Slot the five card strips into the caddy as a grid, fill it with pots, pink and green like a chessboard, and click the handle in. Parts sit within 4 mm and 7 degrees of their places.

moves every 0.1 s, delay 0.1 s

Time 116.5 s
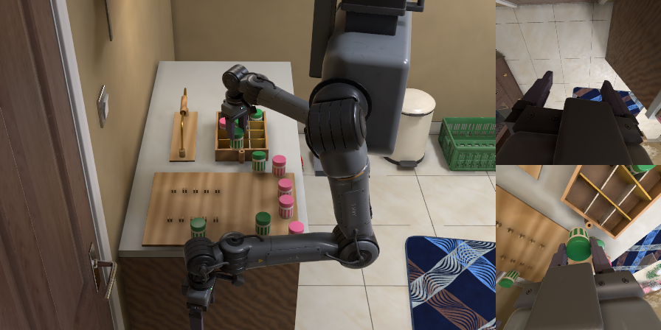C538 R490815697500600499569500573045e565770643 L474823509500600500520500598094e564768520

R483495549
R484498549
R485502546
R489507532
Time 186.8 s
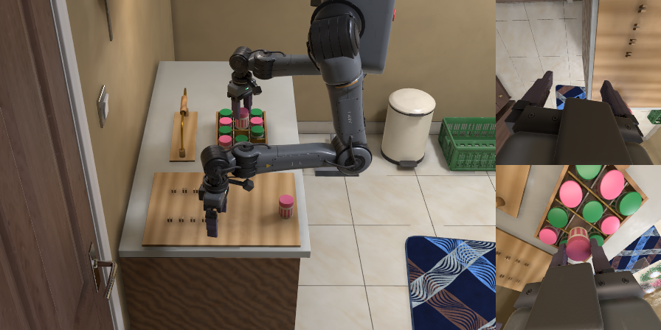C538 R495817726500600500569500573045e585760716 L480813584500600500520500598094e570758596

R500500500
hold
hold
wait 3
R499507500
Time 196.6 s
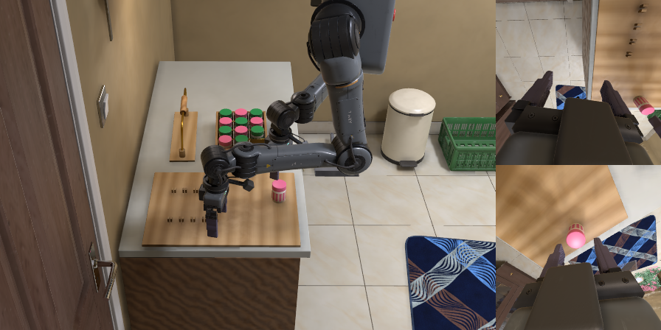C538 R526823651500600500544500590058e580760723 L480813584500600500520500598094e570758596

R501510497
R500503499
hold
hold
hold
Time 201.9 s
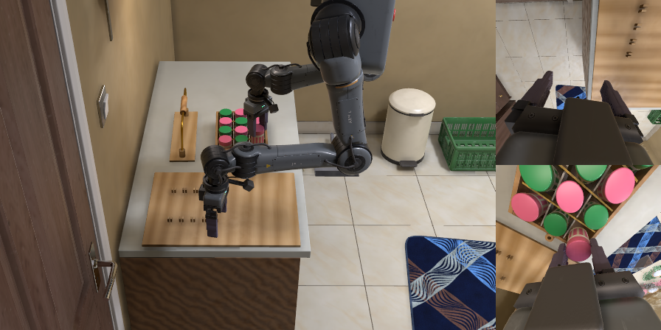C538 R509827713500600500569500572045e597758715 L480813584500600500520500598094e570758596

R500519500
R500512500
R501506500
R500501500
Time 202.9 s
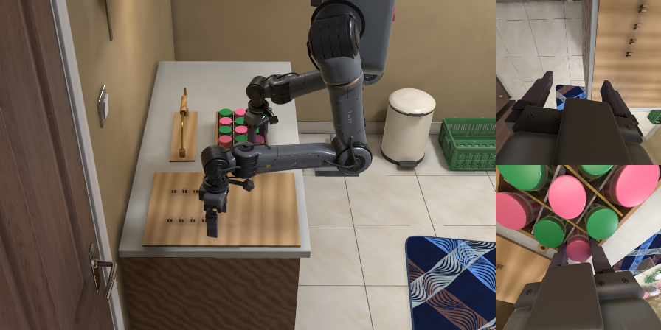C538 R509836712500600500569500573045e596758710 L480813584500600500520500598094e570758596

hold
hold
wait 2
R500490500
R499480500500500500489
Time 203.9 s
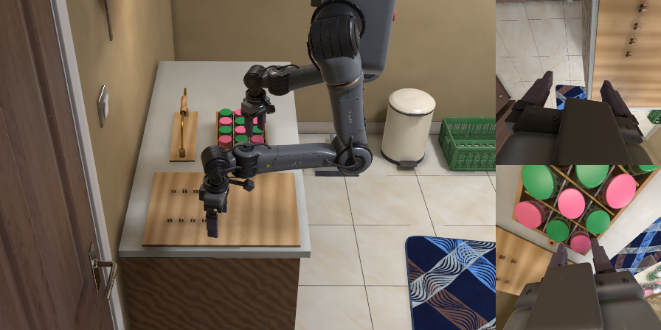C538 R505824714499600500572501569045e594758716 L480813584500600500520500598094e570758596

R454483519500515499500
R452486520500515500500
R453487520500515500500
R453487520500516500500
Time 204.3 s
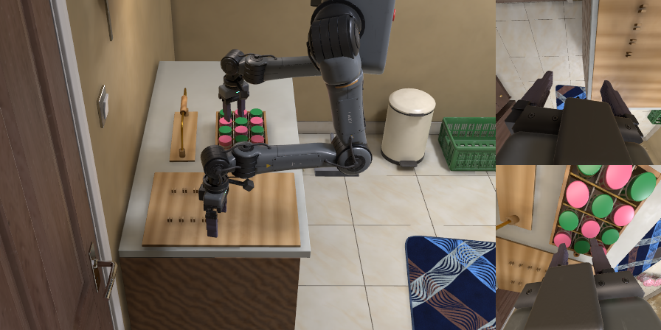C538 R486816722500600500585500553045e575760719 L480813584500600500520500598094e570758596

R452487519500516500500
R452487520500515500500
R452487520500515501500
R453488520500515501500
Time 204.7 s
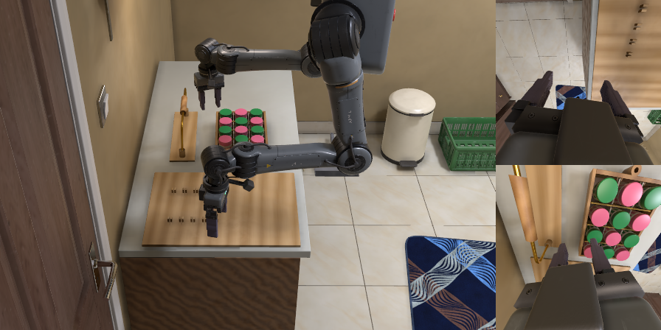C538 R465810731501600500595500530045e552757721 L480813584500600500520500598094e570758596

R456491519500514500500
R460495517500513500500
R472503511501509501500
R486509505501505501500
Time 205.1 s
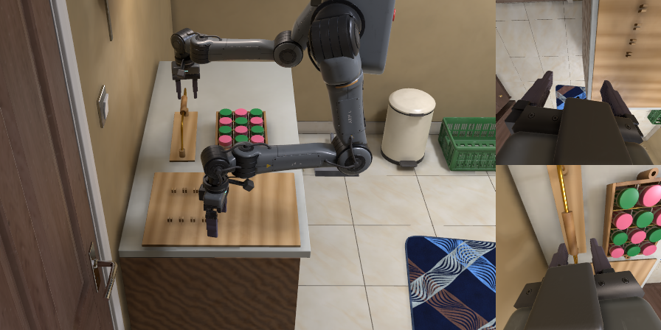C538 R445806740500600499600500509045e531747721 L480813584500600500520500598094e570758596

R496508501
R499503501500500500500
hold
hold
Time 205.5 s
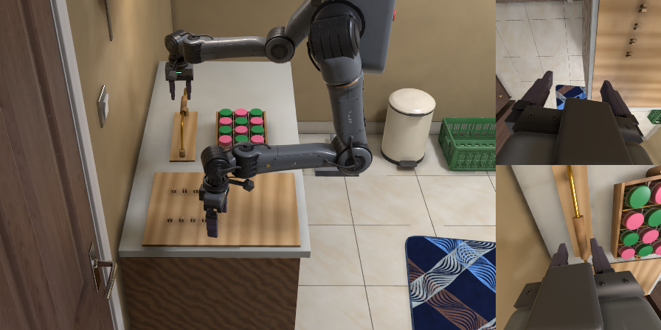C538 R441809741500600500600500504045e526744720 L480813584500600500520500598094e570758596

hold
hold
R500500501
hold
R500500501
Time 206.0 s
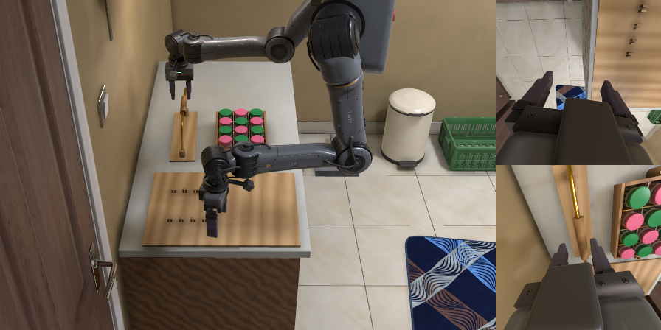C538 R441809741500600500600500505045e526744720 L480813584500600500520500598094e570758596

hold
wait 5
R503505499
R506511498500501500500
R506519498
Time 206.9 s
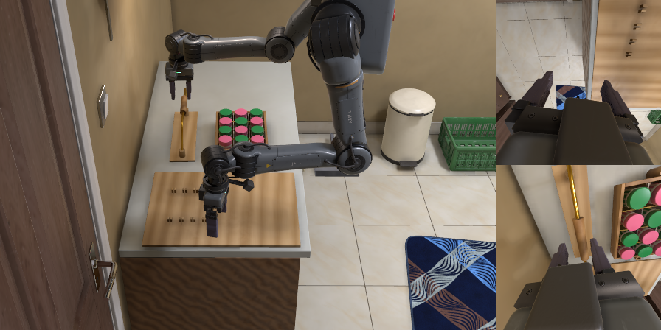C538 R441809741500600500600500505045e527745720 L480813584500600500520500598094e570758596

R502523499
R500521499
R500515500
R500508500
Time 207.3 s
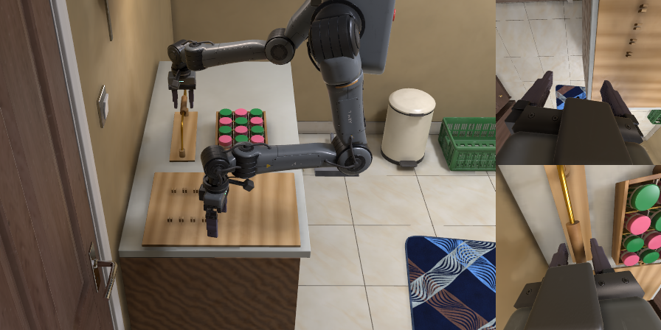C538 R443818741500600500600500504045e526745718 L480813584500600500520500598094e570758596

hold
hold
R500500500500500500460
R500500500500500500460
R500500500500500500460
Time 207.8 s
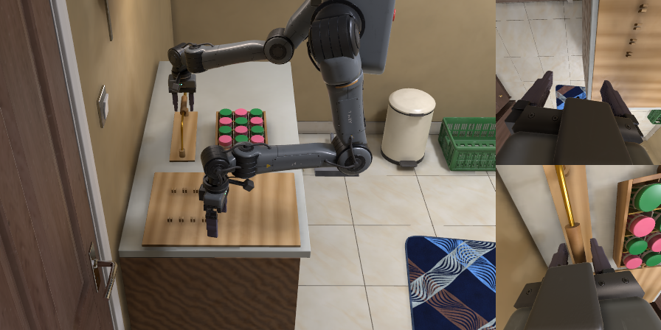C538 R443821741500600500600500504045e526744718 L480813584500600500520500598094e570758596

hold
hold
R500500500500500500469
hold
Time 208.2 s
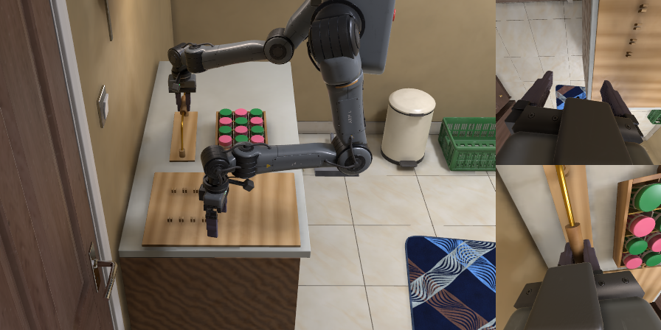C538 R443821741500600500600500504021e526744718 L480813584500600500520500598094e570758596

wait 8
R500492500
R501483500
R502470501
R506460500
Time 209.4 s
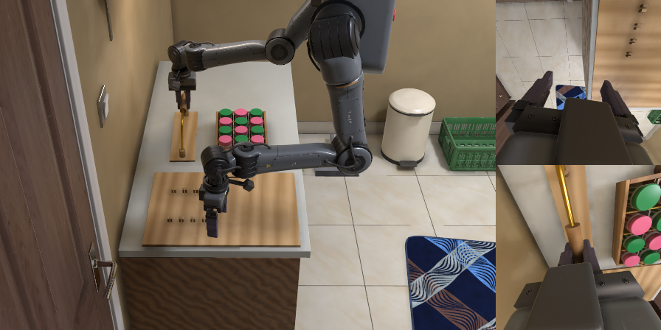C538 R443817740500600500600500504021e527745718 L480813584500600500520500598094e570758596

R519462498
R532470496500500499500
R542481494500500498500
R546490493
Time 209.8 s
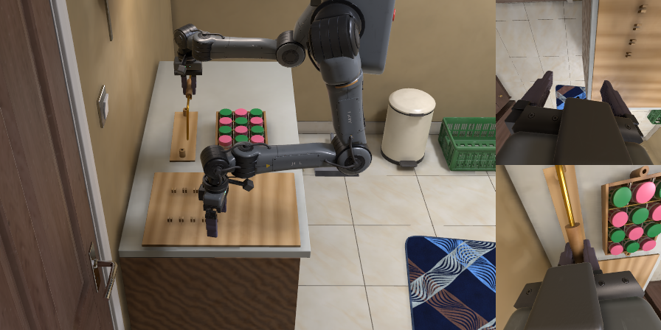C538 R451801740500600500600500503021e537751724 L480813584500600500520500598094e570758596

R548496493500501498500
R549499493
R548502494
R548505494500500498500
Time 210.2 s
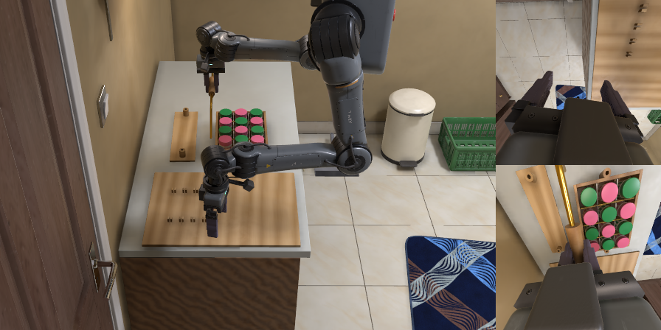C538 R472798737501600500600499503021e556757731 L480813584500600500520500598094e570758596

R546509494
R540514495
R526516497500500499500
R512514499
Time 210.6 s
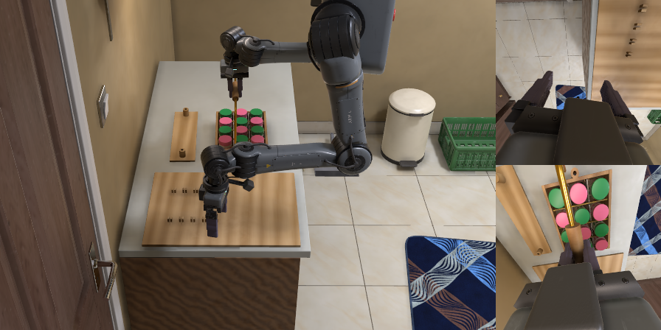C538 R492803734503600500600497503021e575758733 L480813584500600500520500598094e570758596

R503508500
hold
R500500500
hold
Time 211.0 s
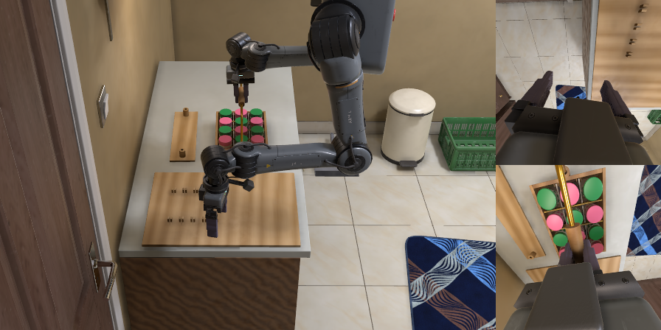C538 R495807734504600500600496503021e579759731 L480813584500600500520500598094e570758596

hold
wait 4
R499503500
R499507500
R499508500
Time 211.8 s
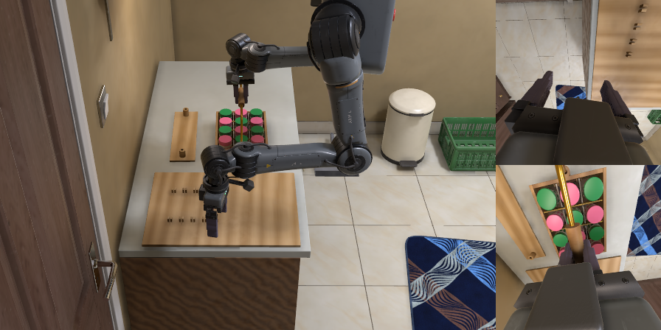C538 R495808734504600500600496503021e578759731 L480813584500600500520500598094e570758596

R500507501
R500509501
R500512500
R500513499
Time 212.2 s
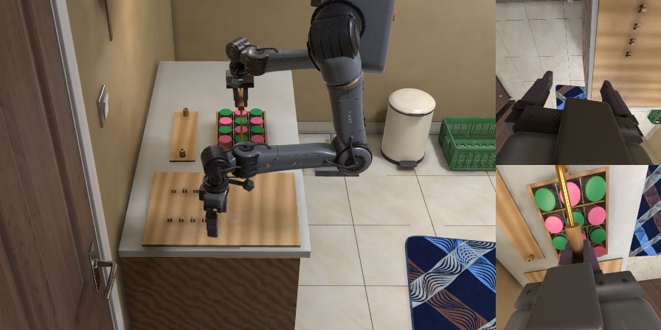C538 R495812734504600500600496503021e578759728 L480813584500600500520500598094e570758596

R500511500
R500506500
R500502500
hold
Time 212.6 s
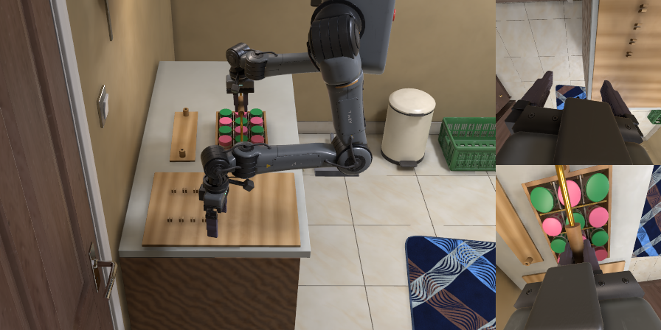C538 R495816734504600500600496503021e578760724 L480813584500600500520500598094e570758596

hold
R500502500
R500506500
R500508500
R500509500
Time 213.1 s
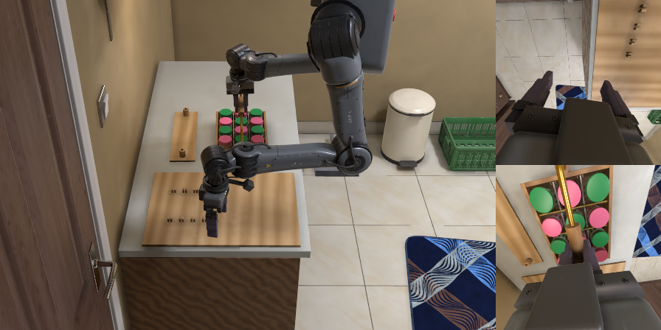C538 R495817734504600500600496503021e578760723 L480813584500600500520500598094e570758596

R500513500
R501515499500500500500
R500514499
hold
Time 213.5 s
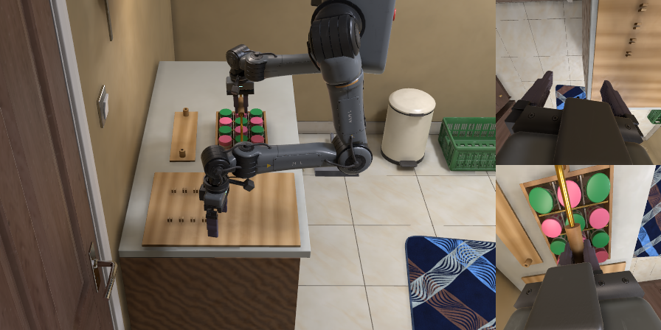C538 R495818734504600500600496503021e578760722 L480813585500600500520500598094e570758596

hold
R500509499
R500504499
R500499499
R499495499
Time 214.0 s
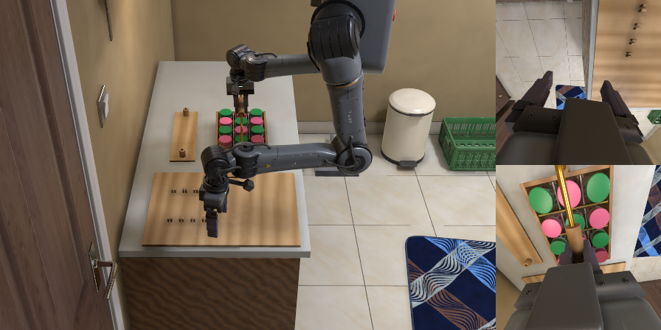C538 R495818734504600500600496503021e578760722 L480813584500600500520500598094e570758596

R499494499
hold
hold
hold
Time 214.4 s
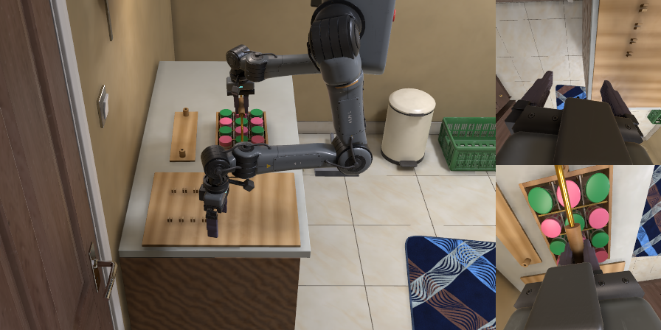C538 R495818733504600500600496503021e578760723 L480813584500600500520500598094e570758596

hold
hold
R499497501
R499500501500500500529
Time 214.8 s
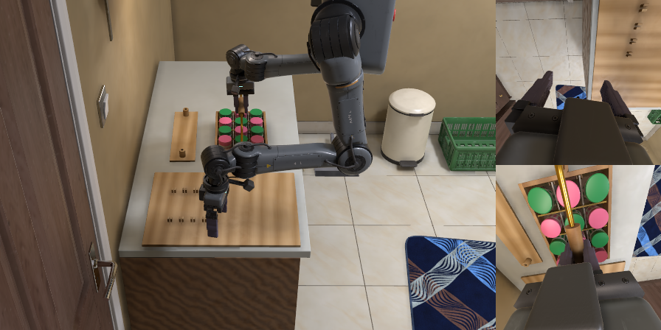C538 R495818733504600500600496503021e578760723 L480813584500600500520500598094e570758596

hold
hold
hold
hold
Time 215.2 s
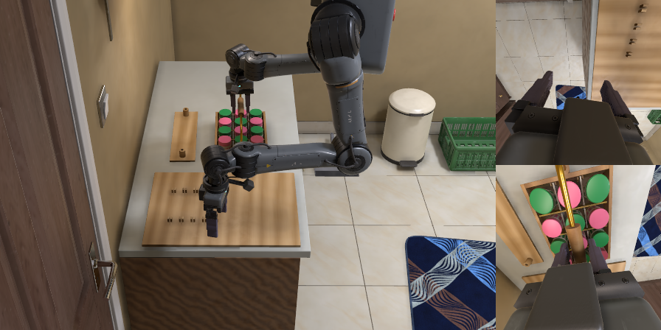C538 R494817734504600500600496503045e577760723 L480813584500600500520500598094e570758596

hold
R500500500
R500495500
R500488500
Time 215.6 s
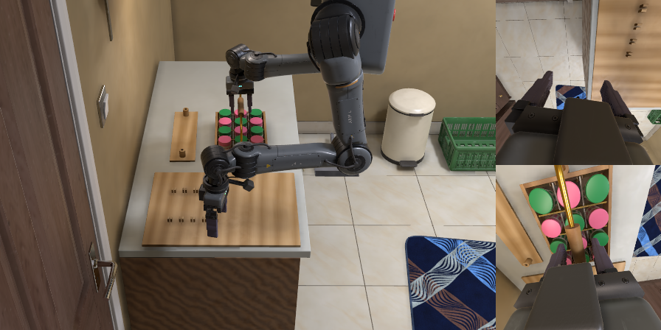C538 R495817734504600500600496503050e578760723 L480813584500600500520500598094e570758596

R500477501
R500467501
R500463500
R500465500
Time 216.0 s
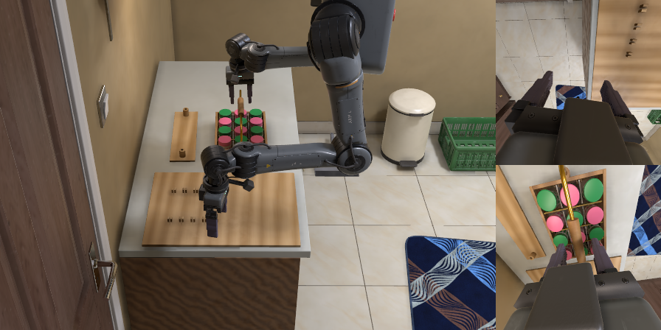C538 R495805734504600500600496503050e578759731 L480813584500600500520500598094e570758596

R500474500
R500484500
R501492499
hold
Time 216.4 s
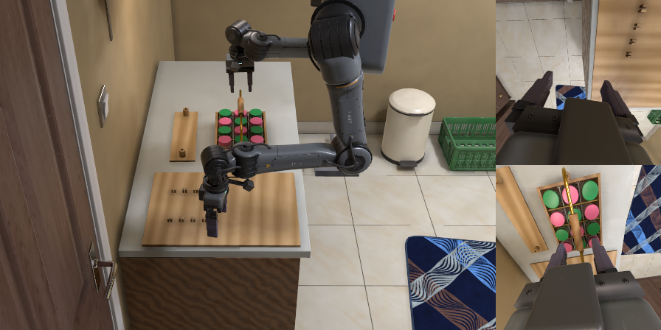C538 R495795734504600500600496503050e577757738 L480813584500600500520500598094e570758596

R500500500
hold
hold
hold
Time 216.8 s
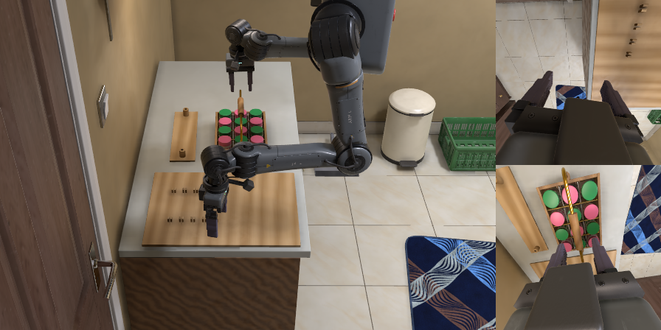C538 R495795734504600500600496503050e577757739 L480813584500600500520500598094e570758596

hold
hold
hold
hold
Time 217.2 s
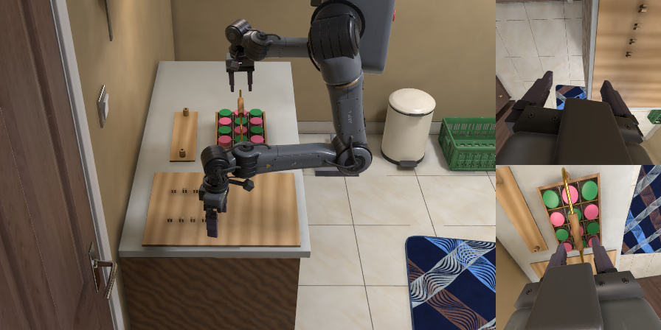C538 R495795734504600500600496503050e577757739 L480813584500600500520500598094e570758596

done
